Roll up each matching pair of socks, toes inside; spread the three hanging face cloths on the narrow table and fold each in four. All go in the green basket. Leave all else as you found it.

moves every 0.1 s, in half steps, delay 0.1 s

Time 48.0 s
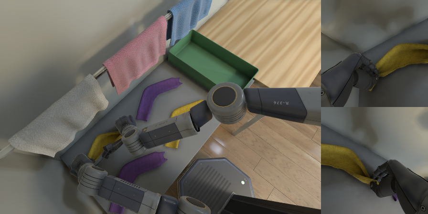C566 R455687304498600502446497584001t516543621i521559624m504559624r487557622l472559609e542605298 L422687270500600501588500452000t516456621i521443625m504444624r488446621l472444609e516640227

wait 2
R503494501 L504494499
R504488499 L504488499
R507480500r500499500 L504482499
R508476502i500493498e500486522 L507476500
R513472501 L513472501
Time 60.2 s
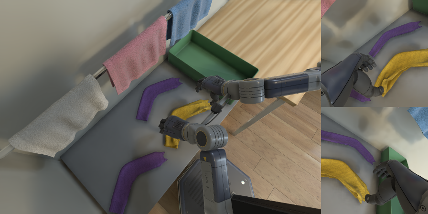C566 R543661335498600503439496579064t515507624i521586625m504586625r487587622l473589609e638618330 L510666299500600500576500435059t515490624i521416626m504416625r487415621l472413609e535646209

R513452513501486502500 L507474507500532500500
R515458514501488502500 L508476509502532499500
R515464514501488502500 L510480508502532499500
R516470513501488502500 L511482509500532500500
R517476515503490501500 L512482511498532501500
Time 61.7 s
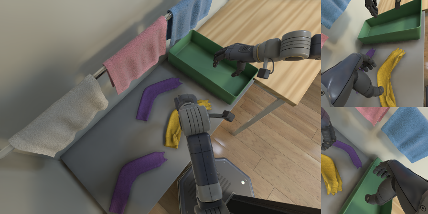C566 R561641354489599507417487555064t515507624i521586625m504586625r487587622l473589609e666584325 L523653312500600494492494401059t515490624i521416626m504416625r487415621l472413609e531643227

R527490522503492505500e517444486 L521492517496532498500
R525492522502492503500e510444493 L522494519496532498500
R522494519502490503500 L522494519497532499500e500486536
R520494515502490503500 L521496517499532498500
R519494514502490503500 L524498517499532498500
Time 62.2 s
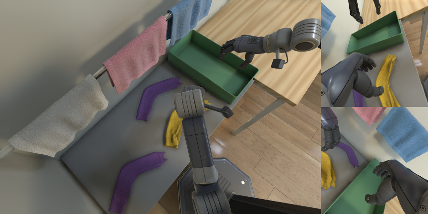C566 R567639360485598508413483547064t515507624i521586625m504586625r487587622l473589609e669569322 L529652318499600491461491408059t515490624i521416626m504416625r487415621l472413609e530639236

R517494515502490503500 L524500517497530499500
R518496516502492503500e501482494 L524500517498530501500
R517498515501492502500e509508489 L526502516498532501500
R518496512501490502500e515530483 L528504517497532502500
R516496509502490503500 L528504517498532501500m500501500e500478532
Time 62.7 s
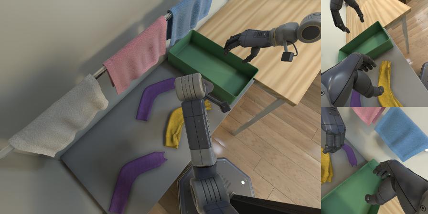C566 R572638365481598508410480539064t515507624i521586625m504586625r487587622l473589609e671567319 L536652324495599488435488425059t515490624i521416626m504416625r487415621l472413609e529633245

R516498509502490503500 L530506516498532501500
R514496510502490503500 L530508516497532499500
R513494508502490503500e504534488 L531506517497532499500
R513498505501490504500e503522491 L531510517498532501500t500499500i500501500r500501500l500501500
R513498505501492504500e499516496 L530510516498528501500
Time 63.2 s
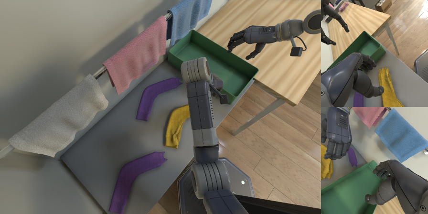C566 R576638368477597507408476530064t515507624i521586625m504586625r487587622l473589609e673577314 L544655329491599488415486449059t515490624i521416626m504417625r487415621l472414609e529627254

R511498505501494502500e501512497 L528510512498526501500
R507498503501494502500e500506500 L523508509500522500500
R506498501501496502500e498504501 L516504506500514500500
Re498504501 L507502503500508500500
R501498497500498500500
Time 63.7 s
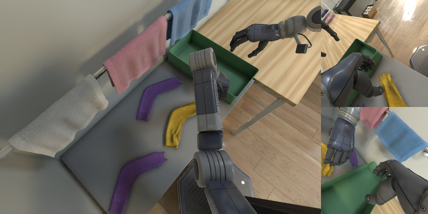C566 R578638370475597507407474526064t515507624i521586625m504586625r487587622l473589609e673579313 L549657332488599488408485465058t515490624i521417626m504417625r487416621l472414609e530622259

L501498497
hold
hold
R501504497 L501504497
R501516497e499514503 L501516497e499516503
R501532497e499532503 L499532496e499534503
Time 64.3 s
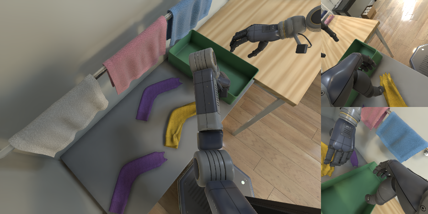C566 R578640370475597507407474525064t515507624i521586625m504586625r487587622l473589609e673581313 L549659332488599488408485465058t515490624i521417626m504417625r487416621l472414609e530624259

R501544497e500546500 L498544497e500542500
R499548498e500548500 L499548498e500540500
R501544497e498544501 L501544497e501538502
R501536497e500540500 L501538497e501536502
R501532497e500538500 L501536497e499536503
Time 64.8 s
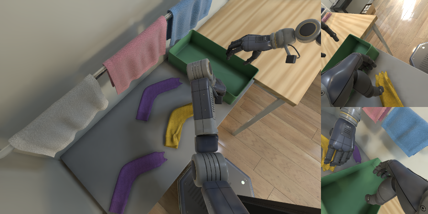C566 R578652370475597506407474525064t515507624i521586625m504586625r487587622l473589609e673593313 L549672332488599488408485465058t515490624i521417626m504417625r487416621l472414609e530635258

R499532496e500538500 L501534497e499536503
R499526496e501532502 L501524497e501534504
L501510497e501518504
hold
R501498497
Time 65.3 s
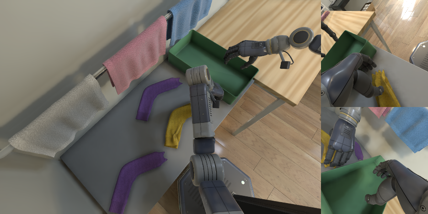C566 R578657370475597507407474525064t515507624i521586625m504586625r487587622l473589609e673599313 L549677332488599488408485465058t515490624i521417626m504417625r487416621l472414609e530642259

hold
hold
L499504498
L499510498
L499516498
L498520501501500497500t500499500
